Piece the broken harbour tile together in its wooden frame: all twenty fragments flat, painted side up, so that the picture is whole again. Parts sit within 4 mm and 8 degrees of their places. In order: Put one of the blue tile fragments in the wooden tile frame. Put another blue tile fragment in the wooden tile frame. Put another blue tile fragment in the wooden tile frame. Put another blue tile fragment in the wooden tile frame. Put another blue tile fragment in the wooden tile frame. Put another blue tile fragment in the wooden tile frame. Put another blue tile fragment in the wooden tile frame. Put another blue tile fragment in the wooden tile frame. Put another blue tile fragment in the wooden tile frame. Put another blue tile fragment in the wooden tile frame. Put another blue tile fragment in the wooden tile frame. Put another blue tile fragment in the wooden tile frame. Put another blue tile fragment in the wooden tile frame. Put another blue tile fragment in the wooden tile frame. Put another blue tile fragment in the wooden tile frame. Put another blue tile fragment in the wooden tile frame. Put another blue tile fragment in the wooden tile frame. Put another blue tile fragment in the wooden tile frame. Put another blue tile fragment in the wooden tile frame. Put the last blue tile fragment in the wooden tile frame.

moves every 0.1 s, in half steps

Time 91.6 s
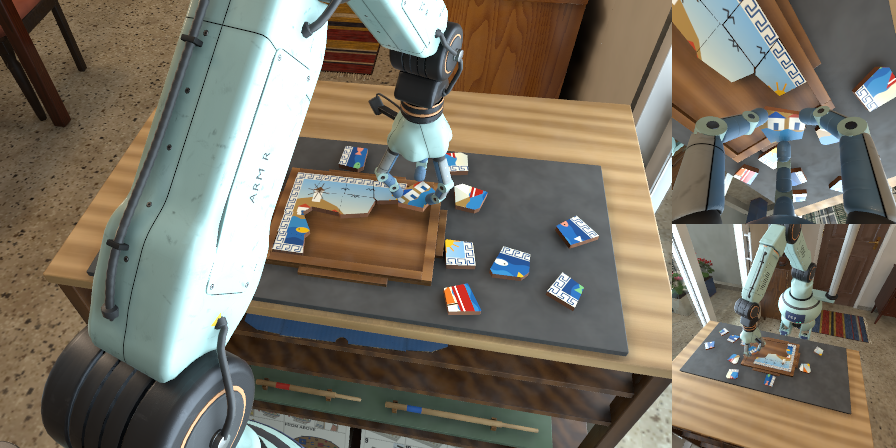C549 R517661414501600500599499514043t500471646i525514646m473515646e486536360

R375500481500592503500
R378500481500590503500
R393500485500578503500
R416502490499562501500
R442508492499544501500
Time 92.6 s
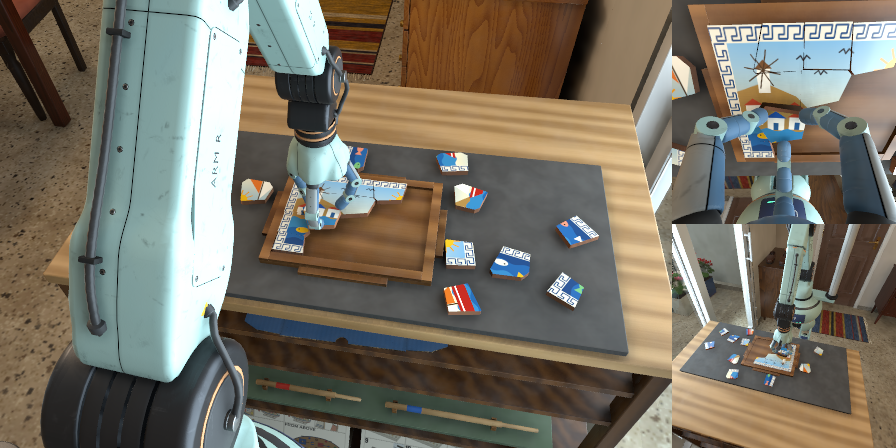C549 R482665409500600500574500433043t500471646i525514646m473515646e471531359

hold
hold
R504500501500494500500
R506502503500488500500t500505498i494497497m508496497
R504506501i494497498m507496498
R501508501t500504498i495497498
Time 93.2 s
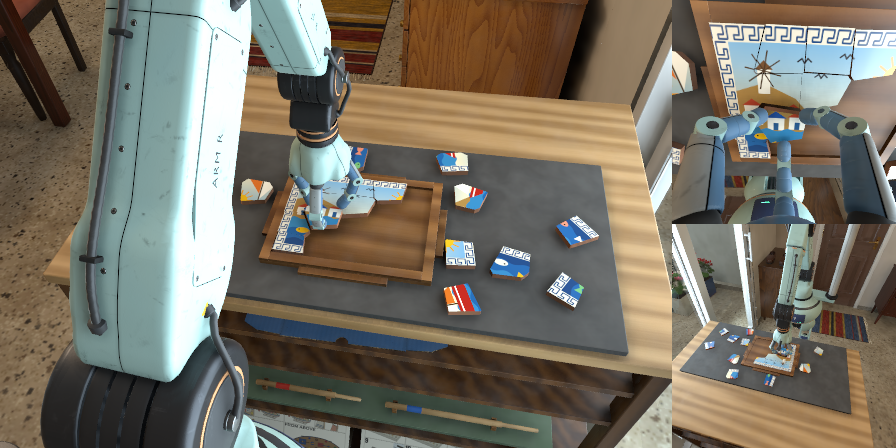C549 R483665410500600500578500437043t500470646i525514646m473515646e472531360

R500508500t500504499i495498498m506496498
R499510501m506497498
R497512503i496498499
R493512504499498501500t500504499
hold
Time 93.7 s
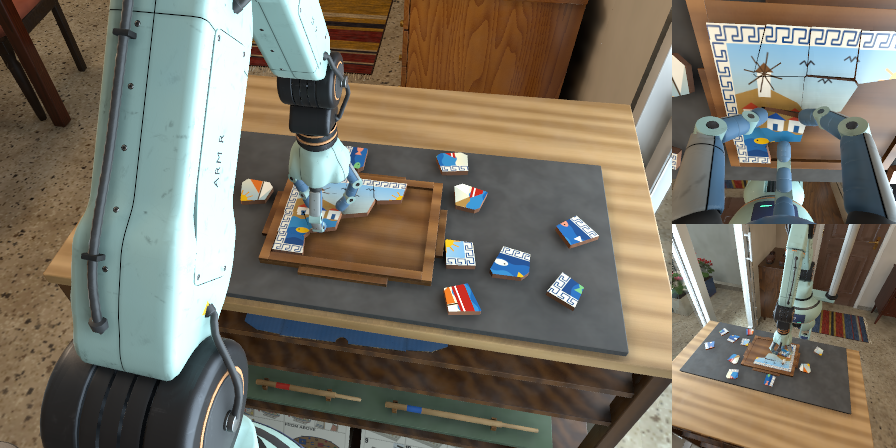C549 R483667410500600500578500437041t500472646i523513645m474515646e472532361

Rt500504499i496498499m506496498
R500500500t500503500i497498500m503498500
Rt500501501i500500502m499500502
Rt500501502i500500503m499500503
Rt500502501i499500502m501500502
Rt500504501i497498501m503498501
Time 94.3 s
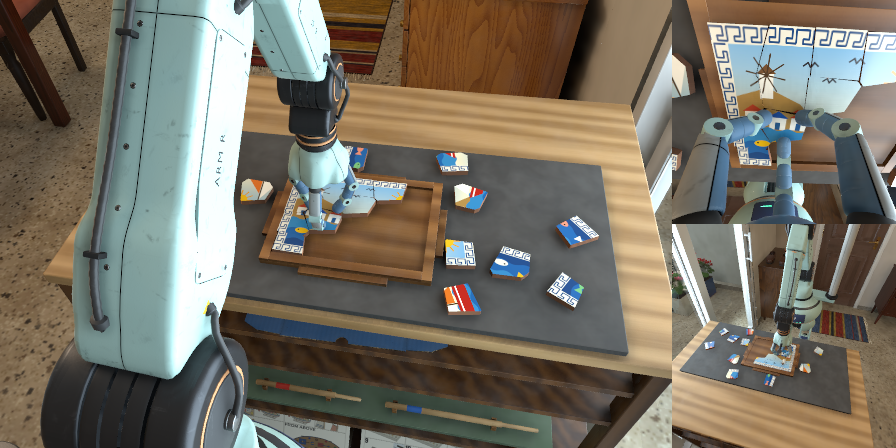C549 R482668410500600500578500437032t500476647i520512647m478512647e472533362

Rt500489500i511506500m492505500
R500500500t500482500i519511499m486508500
R500498500i521512499m486508500
Ri513508499
R500494500t500498500i502501500m497502500
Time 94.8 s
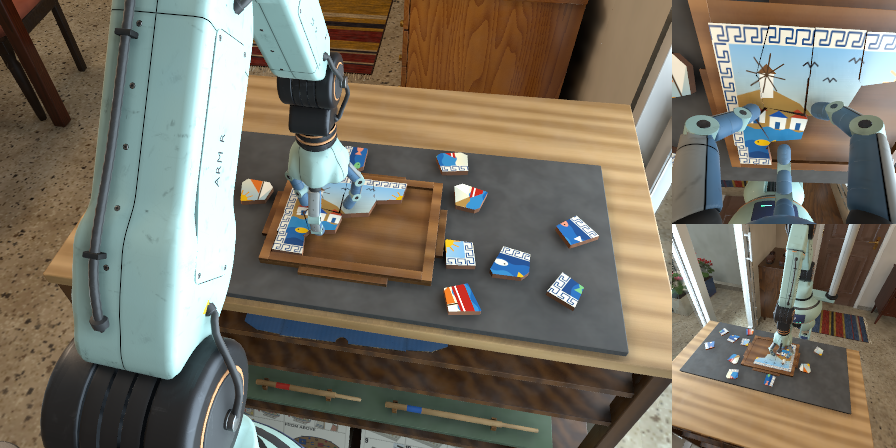C549 R482667410500600500578500437066t500460647i539522646m466520647e472533361

R500484500i496498501
R493474504
R475468515
R449472531499502499500i499499500
R418484552
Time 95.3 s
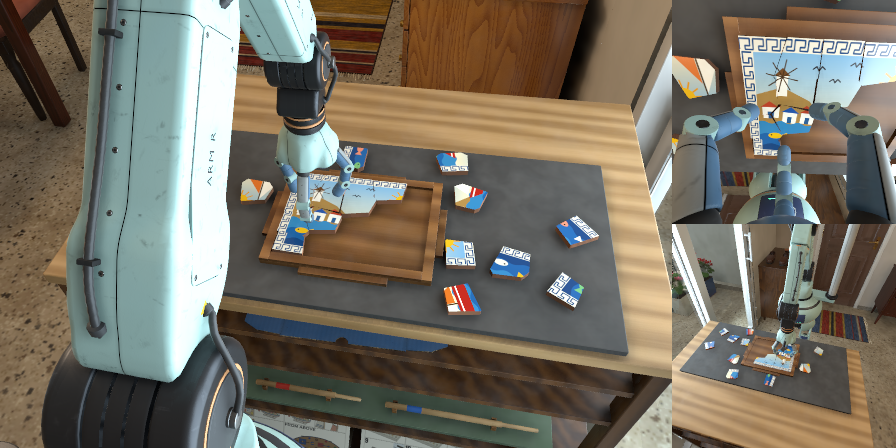C549 R477661414500600500578500437064t500460647i535520647m465520647e468530359

R399498567500504500500
R395508568
R411518557501504501500
R440526537
R467532521
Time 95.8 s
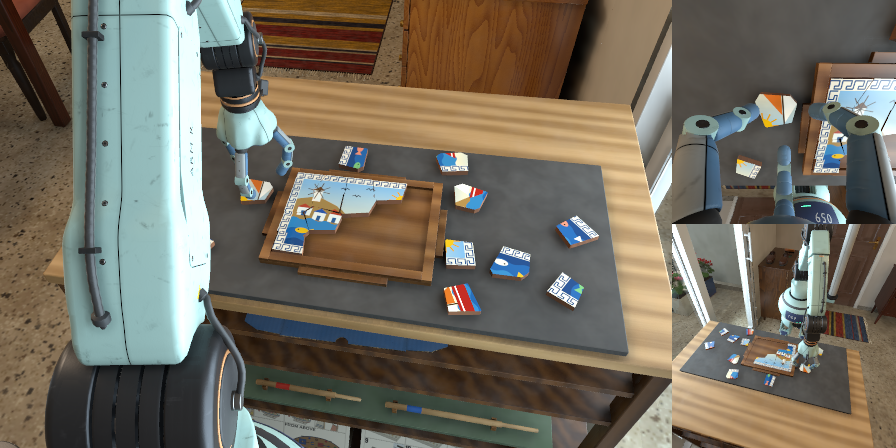C549 R453664429501600500576499435064t500460647i535520647m465520647e457538368

R486534509
R497530503
R501524501
R501516499500500500500
hold
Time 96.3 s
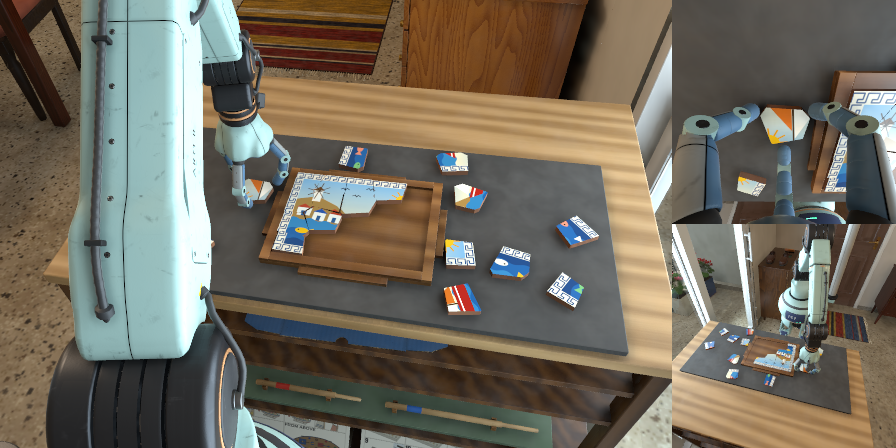C549 R451671430500600500576500435064t500460647i535520647m465520647e456542372

hold
hold
Rt500505500i495497500m505497500
hold
Rt500505500i495497500m505497500
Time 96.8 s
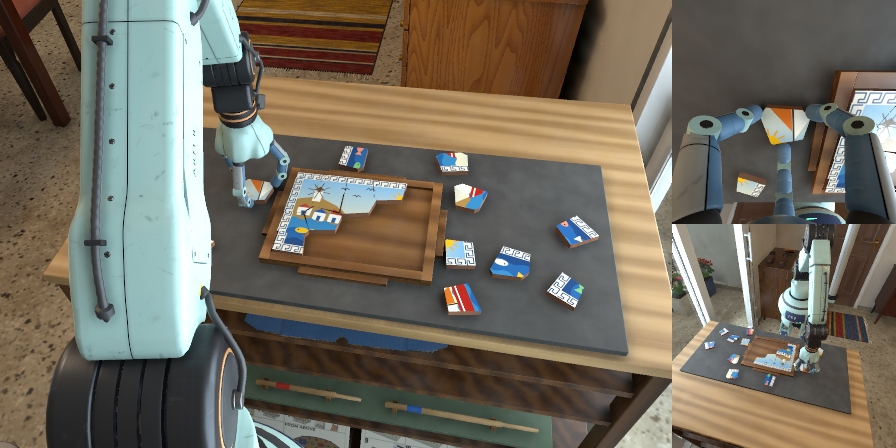C549 R451671430500600500576500435056t500464647i531518647m469518647e456542372

Rt500501500i495497500m505497500
Ri499500500m505497500
Rt500504499i495498498m504497498
Rt500507498i492496497m507496497
Ri492495497
hold
Rt500505500i494497499m506496499
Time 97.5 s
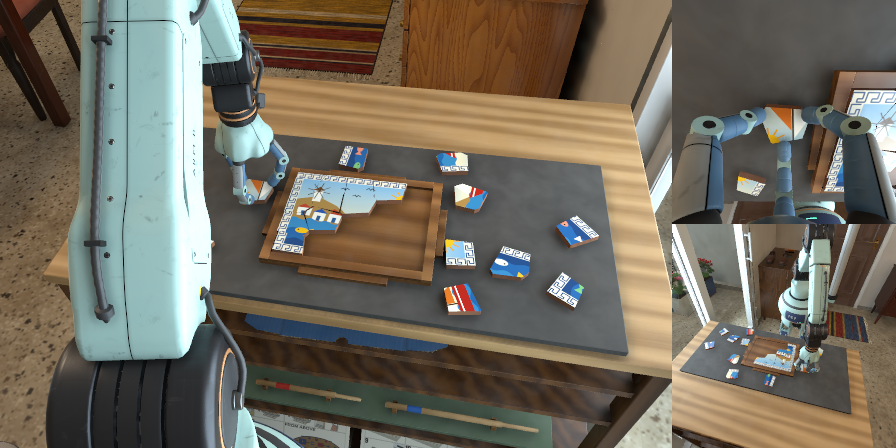C549 R451671430500600500576500435046t500469645i527515645m474515645e456542372

R499502501t500504499i493497498m507496498
Rt500504499i492496498m508496498
R500502500t500504499i491495497m509495497
R500500500i490495497
R500498500
hold
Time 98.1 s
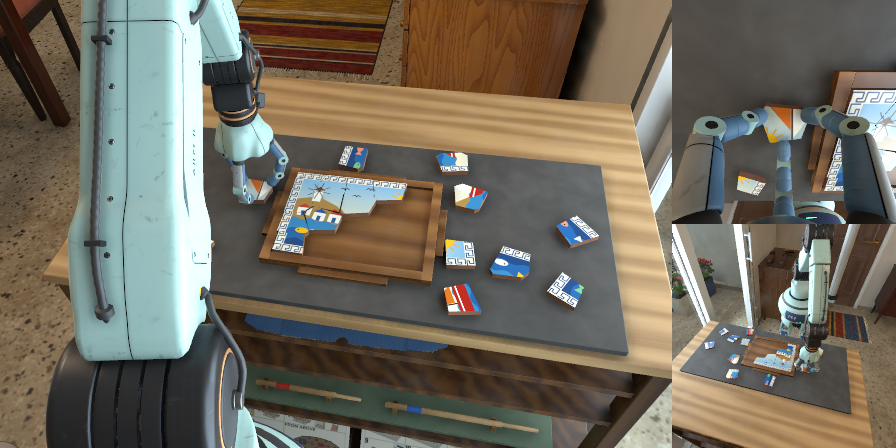C549 R451670430500600500576500435044t500470646i526515646m474514646e456542372

R500496500
hold
R500494500
R500490500
R503482500500496500500
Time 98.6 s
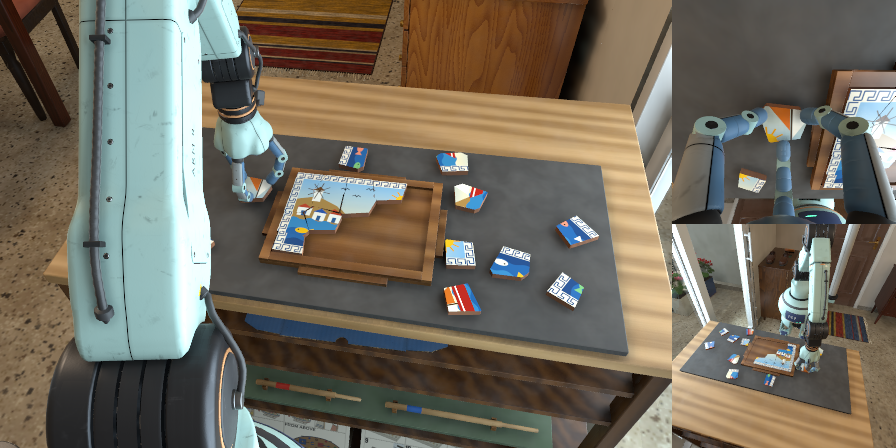C549 R451669430500600500576500435044t500470646i526515646m474514646e456541371

R510474495500484500500
R522466491500466500500
R536466488500444500500
R549472483500424500500
R560486480500408500500
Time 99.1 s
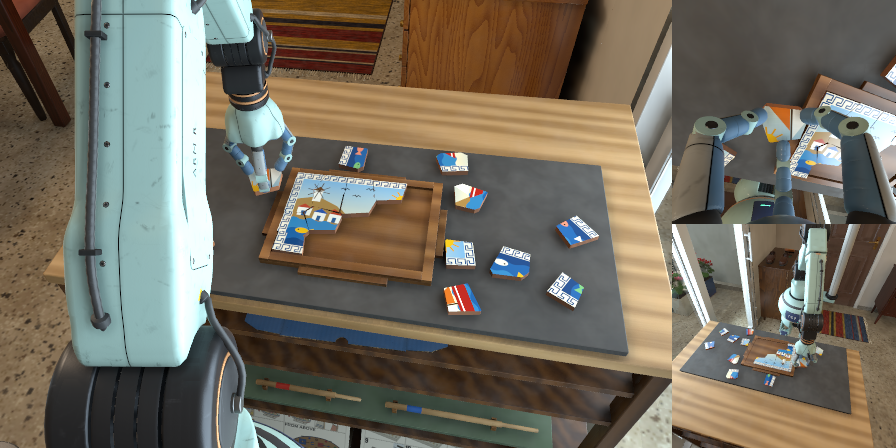C549 R459661427500600500595500470044t500470646i525515646m474514646e460535366

R567494478500398500500
R567500478499396499500
R566500477499398499500
R566500477499396499500
R567500478500396500500
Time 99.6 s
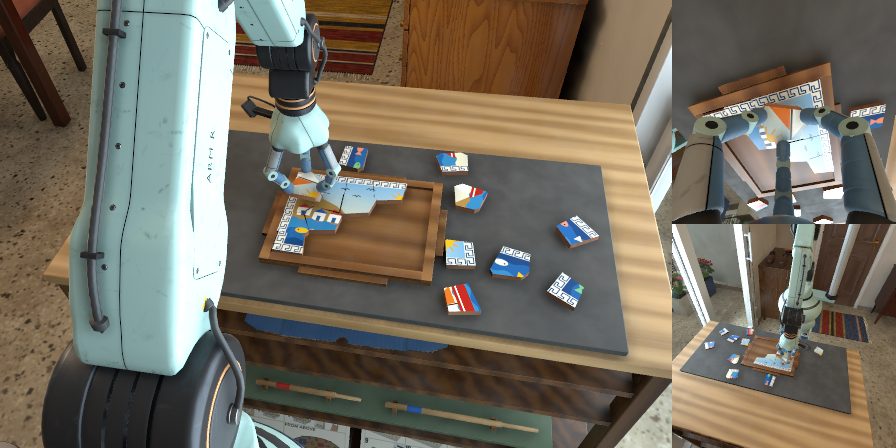C549 R477660421500600500580500561044t500470646i525515646m474514646e468533363

R567500478500396500500
R566500477499396499500
R566500477499396499500
R567500478500396500500
R567498478500396500500
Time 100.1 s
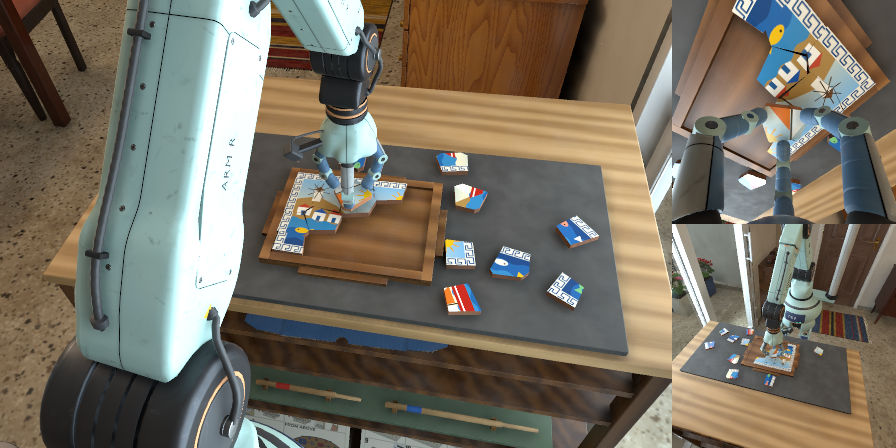C549 R495661415499600500494500600044t500470646i525515646m474514646e477533360

R562498478499402499500
R553500481500414497500
R541504486501434499500
R527512492500458500500
R515518495499476499500
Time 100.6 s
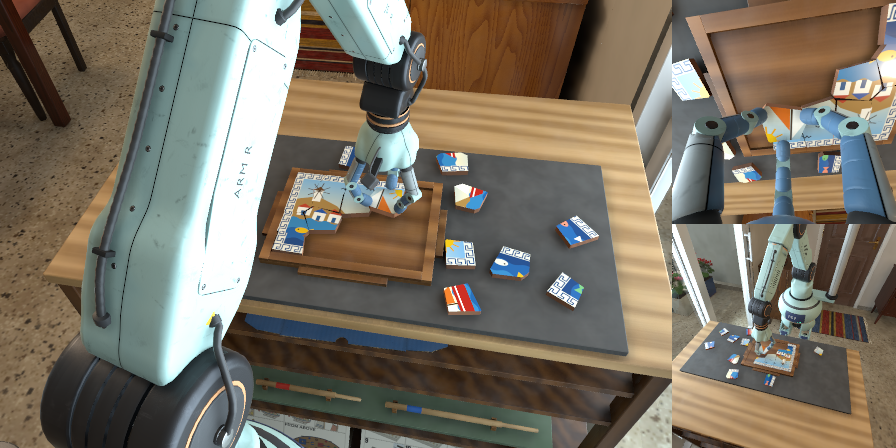C549 R508662411500600500432500573044t500470646i525515646m474514646e483534358

R504520498499490499500
R500514500
R500506500
hold
hold
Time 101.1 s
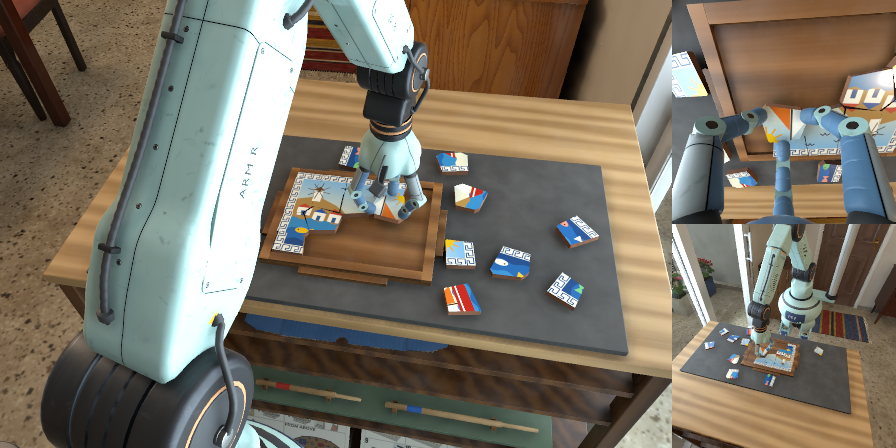C549 R509665411500600499428501570044t500470646i525515646m474514646e484535360

R499502501500494500500
R497506503500490500500i493496498
R497510503t500504499i494497498m507497498
R499514501500498500500t500503499i495497498
R499512501m506497498
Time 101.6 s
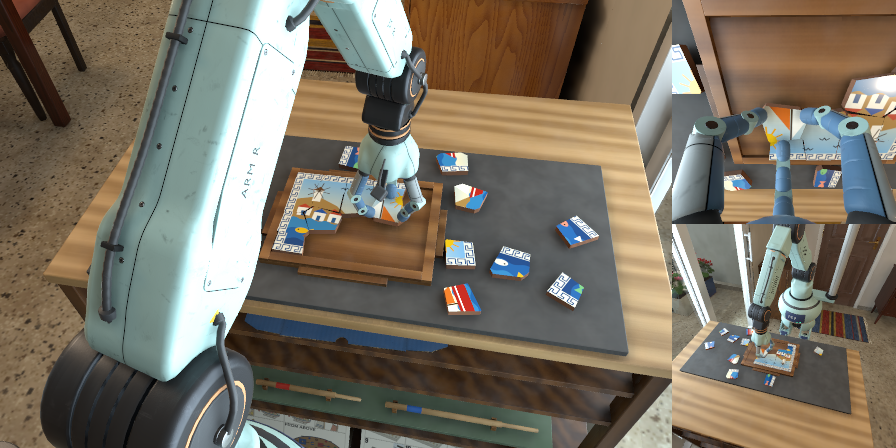C549 R509667411500600499425501566044t500470646i525515646m474514646e484537361

R497508503
R497504503m506498498
Rt500503499i496498499
hold
hold
Rt500501499i497499499m503498499
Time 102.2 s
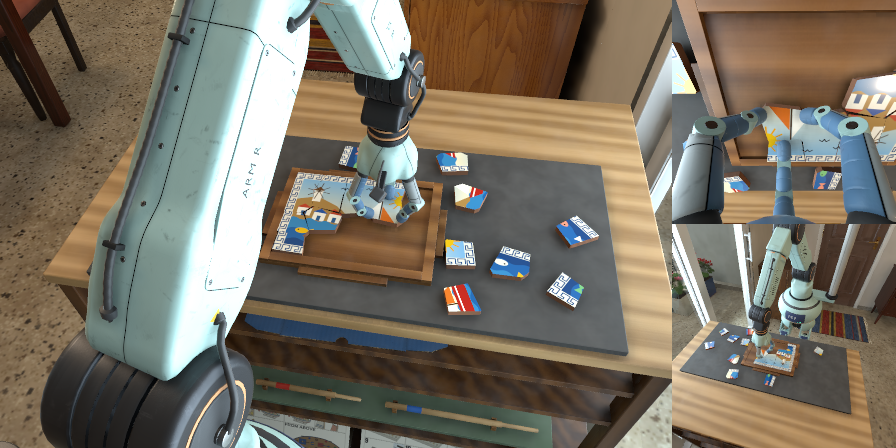C549 R508668412500600499425501566044t500469646i525514646m474515646e484537362

R500498500t500497500i502502500m498501500
R500496500t500492501i508505501m493504501
R500494500t500491501i510506501m491506501
R500488500
R504478501500498500500
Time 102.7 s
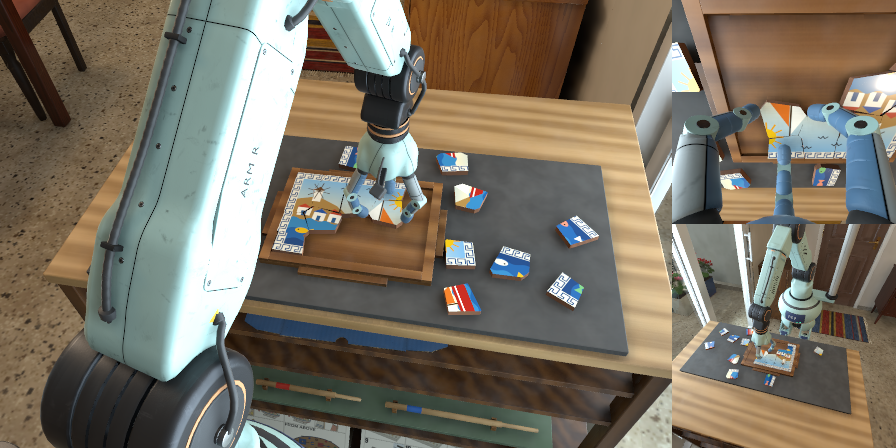C549 R508666412500600499425501566063t500460647i534520646m466520646e484536361

R523470505500490500500m498501500
R546468513500482500500
R581478521500468500500
R613494529500456500500
R618508532500452500500
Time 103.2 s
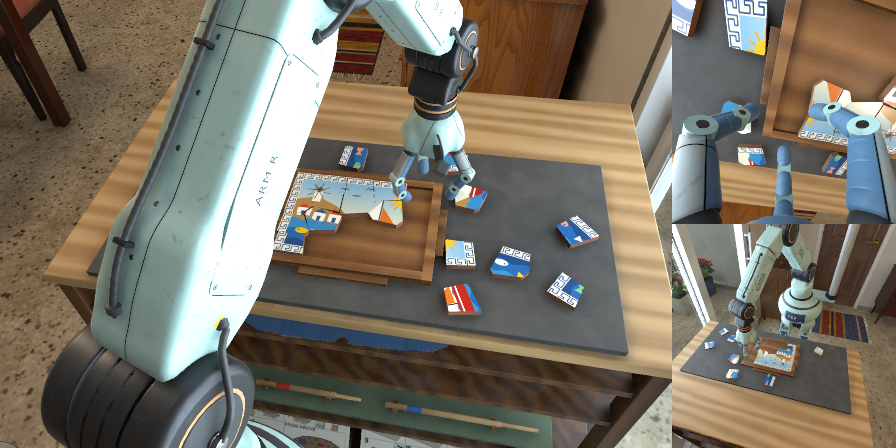C549 R528661417500600499410500543064t500460647i535520646m465520646e490539361

R610516529500456500500
R580524520501468499500
R546530513501482499500
R520532505501492499500
R506532503
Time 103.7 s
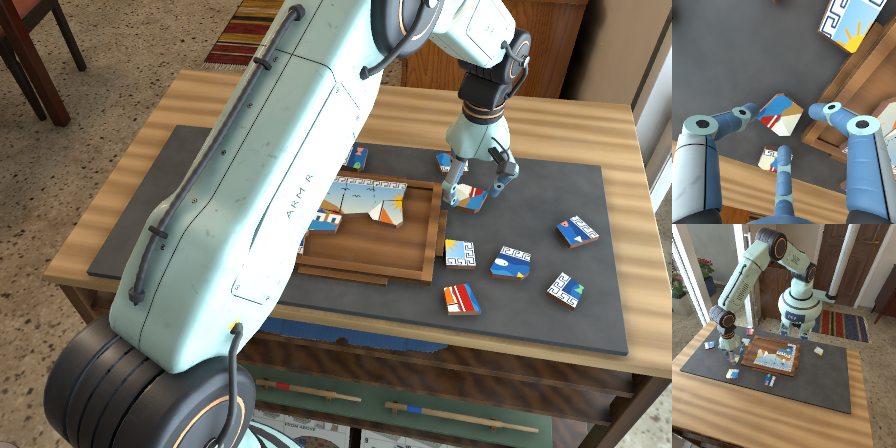C549 R543668421499600499403500524064t500460647i535520646m465520646e501552365

R500526500
R499520501
hold
R500502500
hold
hold
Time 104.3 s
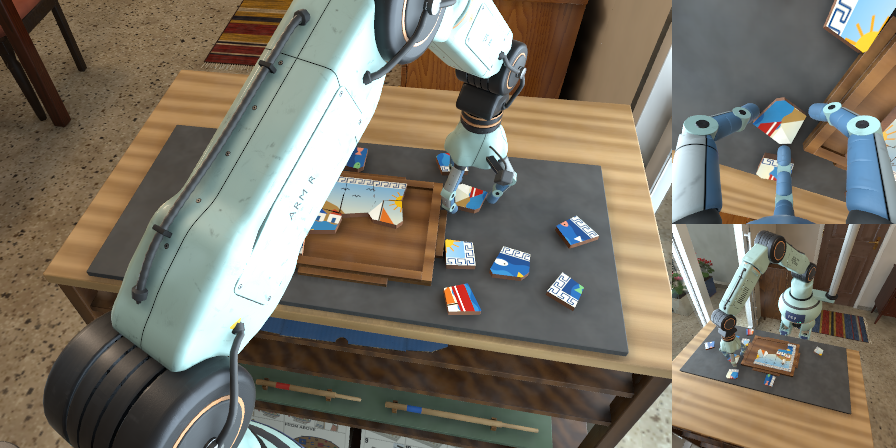C549 R543671421500600499403500524064t500460647i535520646m465520646e502554366

Rt500505500i496497500m504497500
hold
Rt500505500i496497500m504497500
Rt500505500i496498500m504498500
Rt500501500i496498500m501500500
Rt500499500i496498500
Rt500503499i497498499m504498499
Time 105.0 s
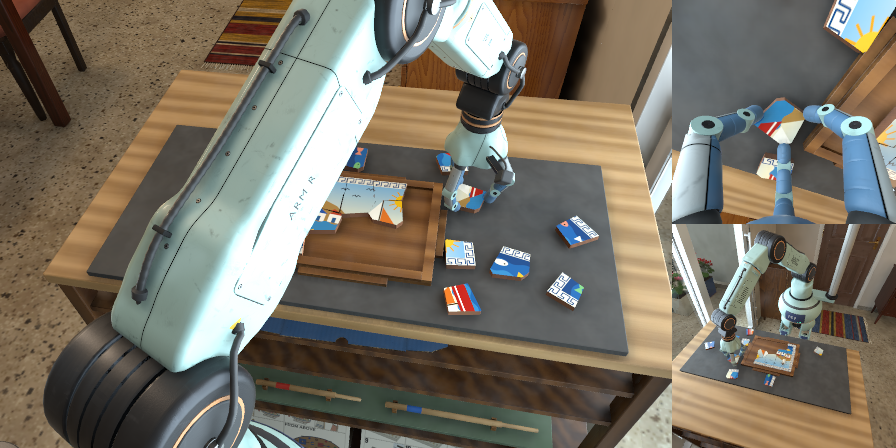C549 R543671421500600500403500524054t500465647i529517647m469518647e502554366

Rt500508498i494497498m508495498
hold
Ri494497498
R500502500t500505499i494497498m507496498
R500502500t500504499i493496498m507496498
Rt500505499i492496498m508495498
R500500500i491495497m509495497
Rt500506498i490495497m510494497
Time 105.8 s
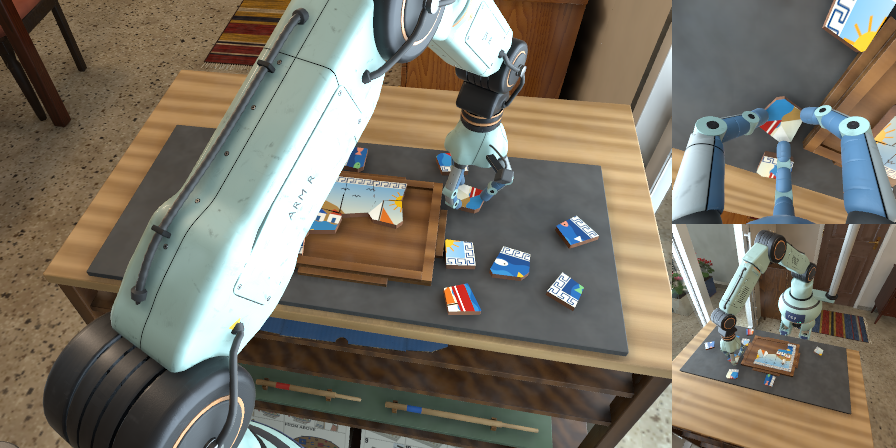C549 R543671421500600500403500524044t500471646i526515646m473515646e502554366

R500498500t500506498
R500496500
R500496500
R500496500
R500492500
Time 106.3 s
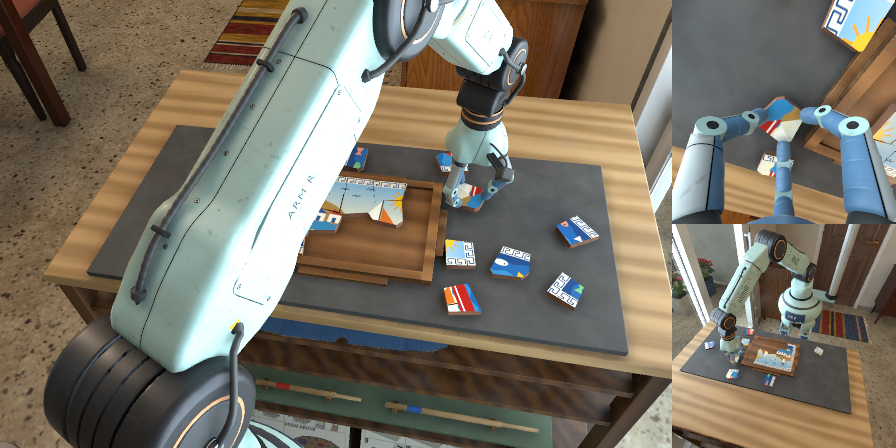C549 R543670421500600500403500524044t500471646i526515646m473515646e501553366

R499484499500502500500
R486476495500512500500
R469468490500528500500
R444464481500550500500
R421466473500570500500
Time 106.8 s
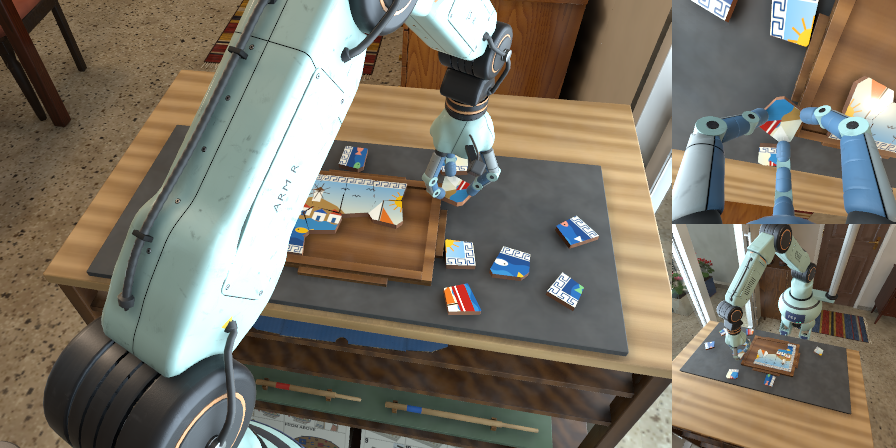C549 R534662418500600500414500550044t500471646i526515646m473515646e497545363

R403480466499586501500
R393494462499598501500
R388500461499604501500
R390500462499602501500
R403500466499590501500
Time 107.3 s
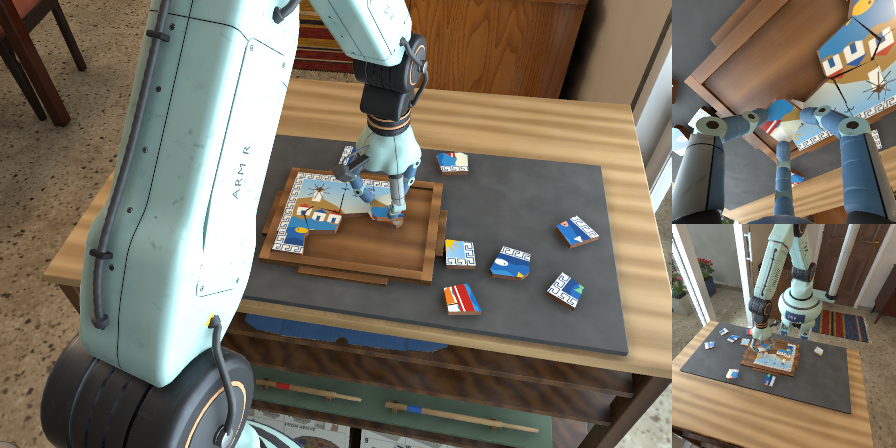C549 R505660408501600500486501599044t500471646i526515646m473515646e482532357

R420502471499574501500
R448510482499550501500
R471516490501528501500
R487518496501512501500
R496516499499504501500
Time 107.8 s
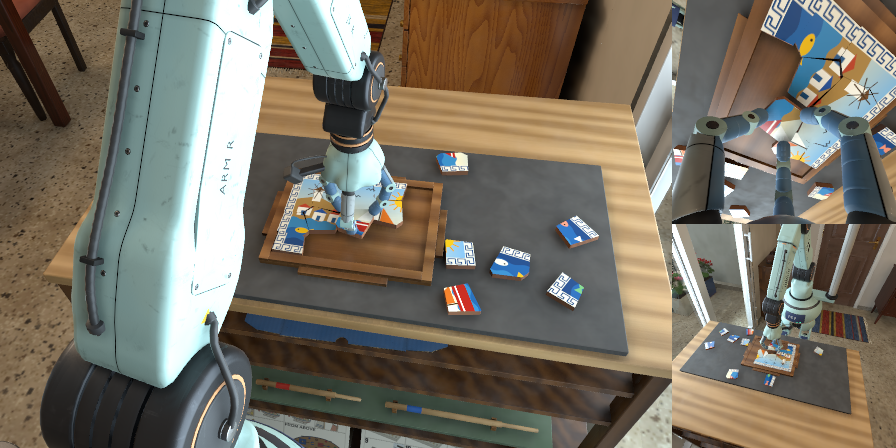C549 R495664404500600500519500598044t500471646i526515646m473515646e477529356

R500510500
hold
R500500500
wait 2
R500500503t500505499i492496498m508496498
R500502503500498500500t500504499i493496498
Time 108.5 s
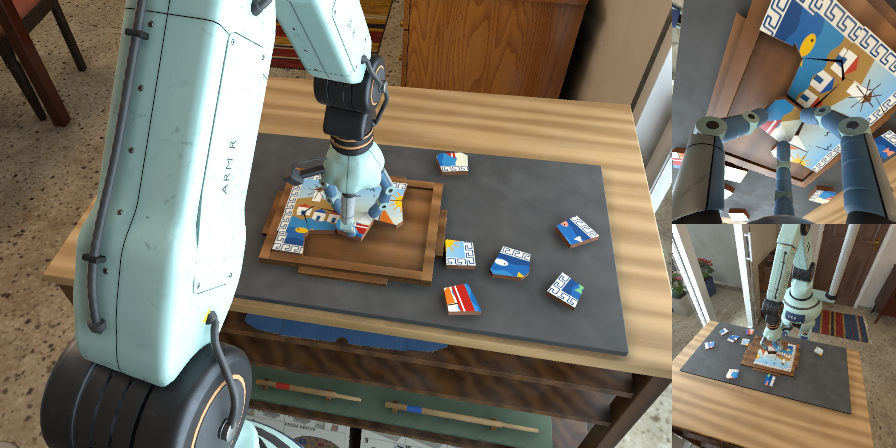C549 R495665404500600499519501598044t500471646i526515646m473515646e477530357

R500506503i494497498m507497498
R500508500
R500508500m506497498
R499510501t500503499
R499510507500492500500i495497498
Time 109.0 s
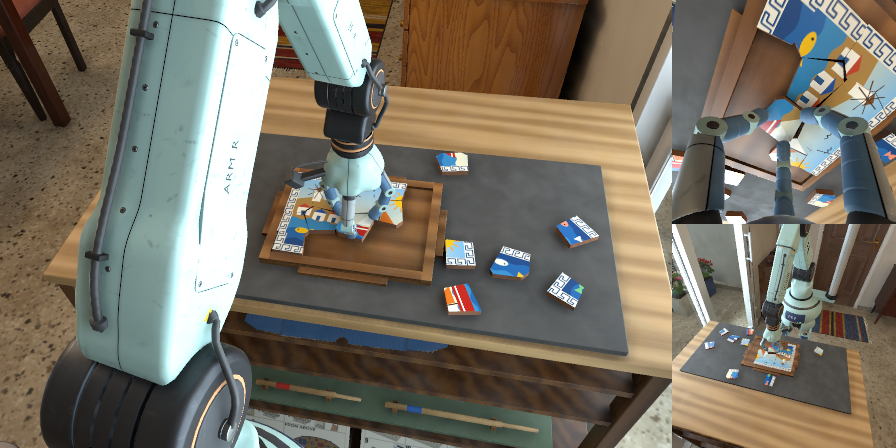C549 R495667405500600499518501598044t500471646i526514646m473515646e478532359

R498508511500486500500
R499504510500490500500
Ri495498498
hold
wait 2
Rt500502499i496499498m505498498
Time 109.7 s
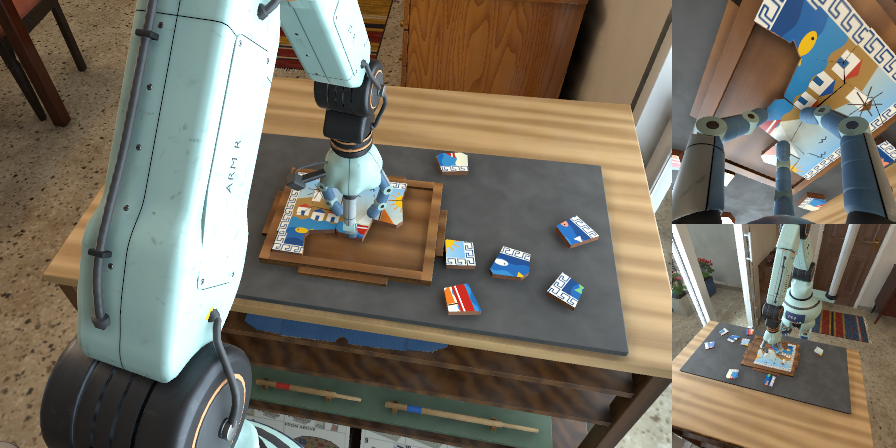C549 R495668407500600499512501599044t500471646i526514646m473515646e478533360

R500498500t500499500i500501500m501500500
R500496500t500494500i504503500m497503500
R500494500t500493501i506504501m495504501
R499488499
R500478497500498500500
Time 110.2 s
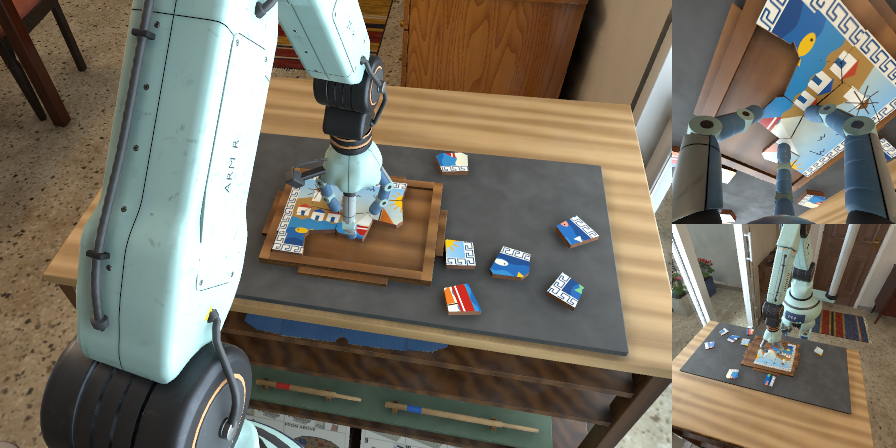C549 R495666406500600499511501599056t500464647i531518646m469518647e477532359

R511470488500486500500
R525468477500470500500
R544480456500450500500
R560494439500430500500
R575500425500412500500
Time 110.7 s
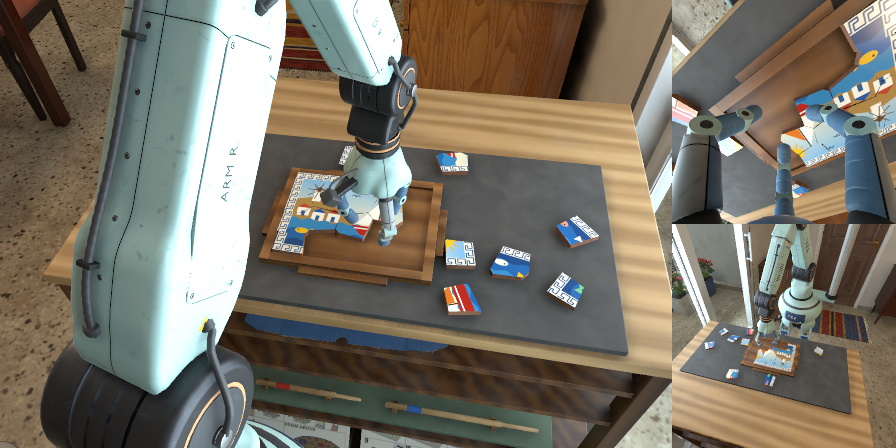C549 R506661396500600500467500595057t500463647i532518646m468518647e480527351

R585500412500398500500
R588500409499394499500
R586500411499394499500
R577506421499406499500
R562514437499426499500
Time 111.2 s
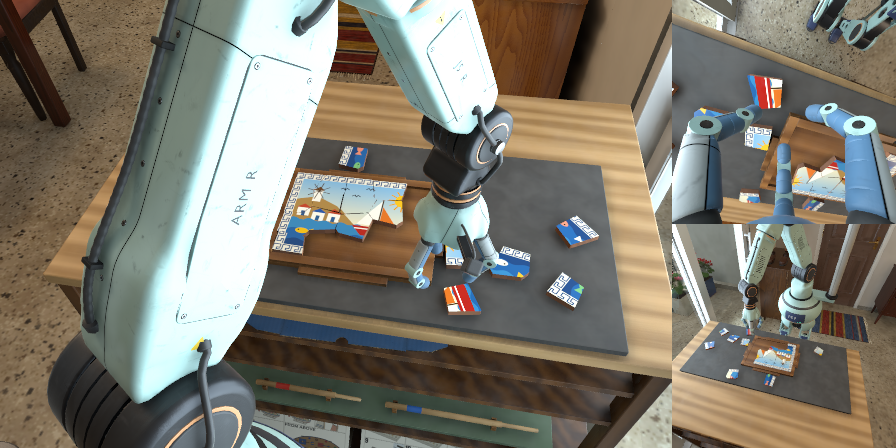C549 R528661373499600500405499532057t500463647i532518646m468518647e490525342

R541524456499450499500
R525530474500470497500
R510532490499486499500
R504530498
R500526500
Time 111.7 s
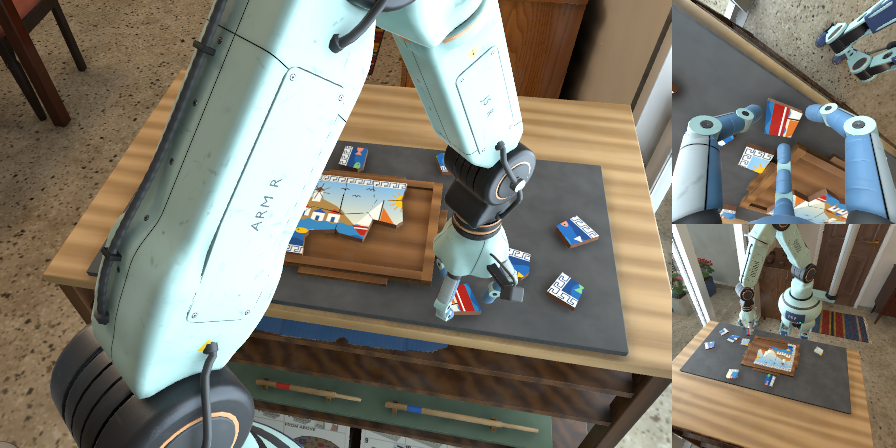C549 R533669369499600499401499512057t500463647i532518646m468518647e497530343

R500520500
hold
hold
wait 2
R499500501t500505500i496498500m505497500
R500500503500502500500
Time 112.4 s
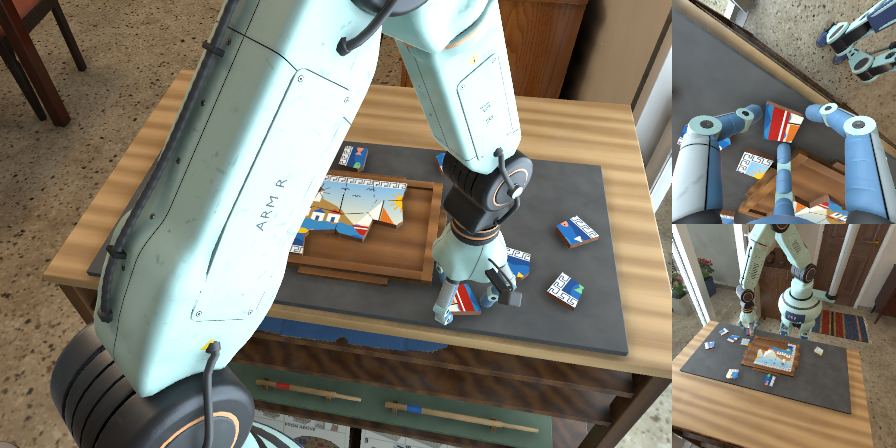C549 R533671369500600499401500513056t500465647i531518646m469518647e499531345

Rt500505500i496498500m505497500
Rt500505500i496498500m505497500
Rt500505500i496498500m505497500
Rt500501500i499500500m502499499
Rt500504498i496497498m506496497
R500500500t500506497i493496497m509495496
R500498500t500506498
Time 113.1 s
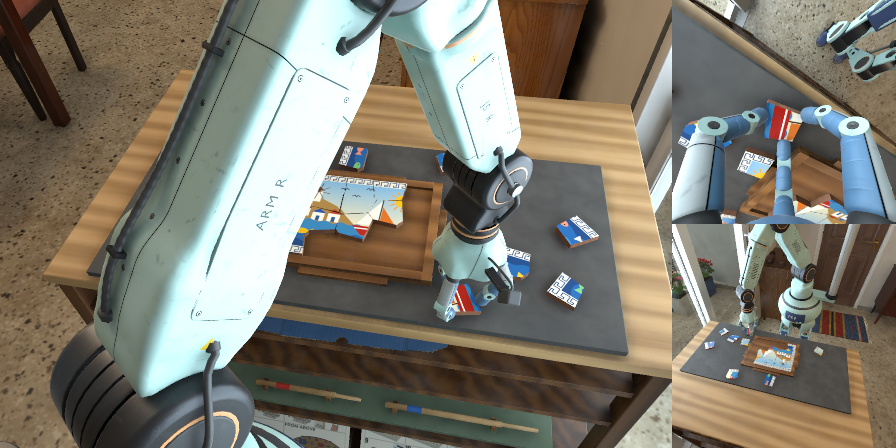C549 R533671369500600499401500513041t500472646i526514646m475514646e499531345

hold
R500500500t500503499i494497498m507496498
R500498500t500504499i493497498m508496497
Ri491496498m509495497
R500496500t500505498i490496497m510495496
